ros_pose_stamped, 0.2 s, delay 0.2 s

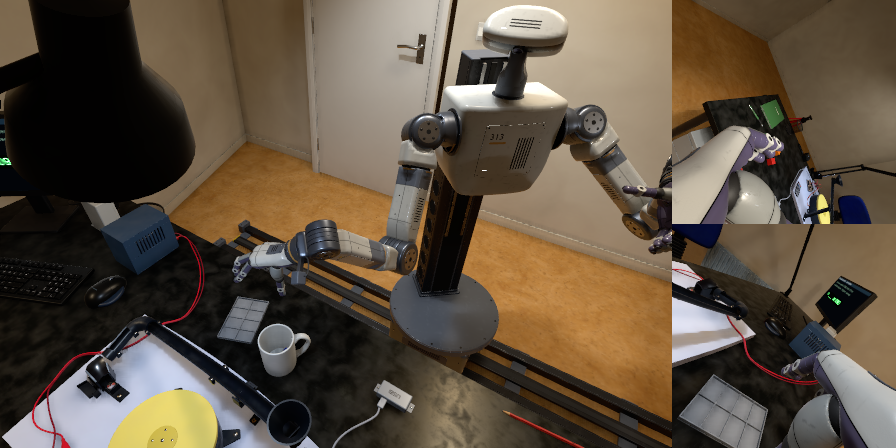R 358 -678 125, -9 -29 -95, -29 -91 31, 96, tips 15 -12 123, 24 101 126, 6 107 125, -10 40 66, -21 39 60. L 488 92 367, 12 -99 4, -93 -10 36, 96, tips 15 12 123, 21 -106 124, 4 -106 125, -13 -107 122, -28 -104 102. Camera 997 -547 810, -78 7 -63, 10 100 -1
right_pose: {position: {x: 0.3584, y: -0.6784, z: 0.1253}, orientation: {x: 0.977, y: -0.150, z: -0.021, w: 0.153}}
right_gripper: {position: 0.0960}
right_thumb: {thumb_x: 0.0153, thumb_y: -0.0120, thumb_z: 0.1231}
right_index: {index_x: 0.0237, index_y: 0.1012, index_z: 0.1258}
right_middle: {middle_x: 0.0060, middle_y: 0.1068, middle_z: 0.1250}
right_ring: {ring_x: -0.0100, ring_y: 0.0397, ring_z: 0.0663}
right_little: {little_x: -0.0215, little_y: 0.0387, little_z: 0.0596}
left_pose: {position: {x: 0.4877, y: 0.0922, z: 0.3674}, orientation: {x: 0.596, y: -0.356, z: 0.441, w: 0.569}}
left_gripper: {position: 0.0960}
left_thumb: {thumb_x: 0.0150, thumb_y: 0.0120, thumb_z: 0.1231}
left_index: {index_x: 0.0211, index_y: -0.1056, index_z: 0.1242}
left_middle: {middle_x: 0.0039, middle_y: -0.1062, middle_z: 0.1253}
left_ring: {ring_x: -0.0126, ring_y: -0.1069, ring_z: 0.1215}
left_little: {little_x: -0.0282, little_y: -0.1044, little_z: 0.1022}

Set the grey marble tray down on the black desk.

right_pose: {position: {x: 0.3635, y: -0.6639, z: 0.1322}, orientation: {x: 0.974, y: -0.150, z: -0.026, w: 0.168}}
right_gripper: {position: 0.0957}
right_thumb: {thumb_x: 0.0154, thumb_y: -0.0121, thumb_z: 0.1233}
right_index: {index_x: 0.0240, index_y: 0.1052, index_z: 0.1244}
right_middle: {middle_x: 0.0060, middle_y: 0.1070, middle_z: 0.1249}
right_ring: {ring_x: -0.0100, ring_y: 0.0398, ring_z: 0.0665}
right_little: {little_x: -0.0213, little_y: 0.0387, little_z: 0.0596}
left_pose: {position: {x: 0.4875, y: 0.0917, z: 0.3677}, orientation: {x: 0.597, y: -0.356, z: 0.441, w: 0.568}}
